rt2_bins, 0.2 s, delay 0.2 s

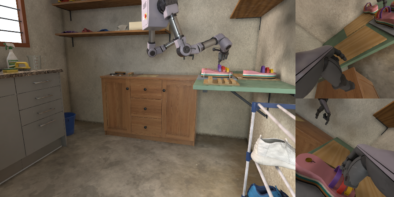R 533 -132 983, 12 33 -94, 47 81 35, 0, tips 21 44 81, 20 47 125, 5 43 75, -11 40 67, -27 38 60. L 440 300 1017, 0 1 -100, -94 35 0, 48, tips 15 -3 125, 24 -89 126, 5 -43 74, -11 -40 66, -27 -38 59. Base. Camera -424 -1639 1049, 21 95 -22, 98 -22 0

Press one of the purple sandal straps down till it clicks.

0 130 127 141 128 128 128 255 128 128 128 128 127 127 128 128 128 128 128 128 128 128 128 128 128 128 128 128 128 128 128 128 128 128 128 128 128 128 128 128 128 128 128 128 128 128 128 128
